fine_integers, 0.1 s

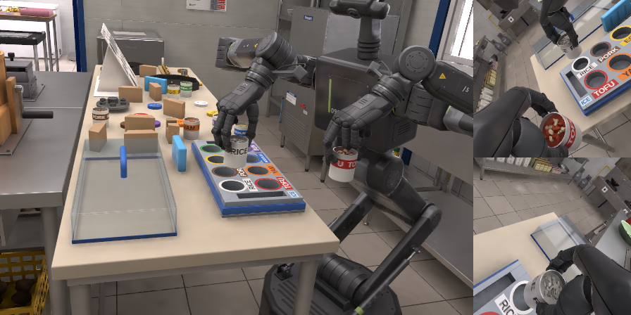R 573 85 142, 0 0 -100, 100 4 0, 44, tips 16 17 125, 24 75 125, 6 76 125, -10 42 56, -22 42 50. L 423 266 154, 0 0 -100, -94 34 0, 44, tips 15 -15 124, 24 -75 125, 6 -74 125, -10 -42 56, -22 -42 51. Base. Camera 1100 784 457, -56 -74 -37, -81 58 8
57339,8546,14206,-21697,-22684,-9,4419,1556,1650,12450,2398,7514,12545,640,7623,12501,-968,4227,5591,-2199,4174,5046,42256,26623,15423,18020,-25700,32,4426,1547,-1514,12439,2421,-7470,12541,616,-7410,12533,-1001,-4243,5606,-2181,-4178,5060,0,0,0

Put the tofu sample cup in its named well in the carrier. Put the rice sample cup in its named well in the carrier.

57473,8550,11752,-21687,-22688,-15,2965,1857,4351,11750,2285,6166,12229,640,6324,12201,-1068,4327,5591,-2169,4176,5042,42306,26591,15435,18018,-25694,28,2976,1715,-4120,11891,2260,-6020,12241,579,-6054,12135,-1012,-4263,5584,-2145,-4179,5055,-5,5,3
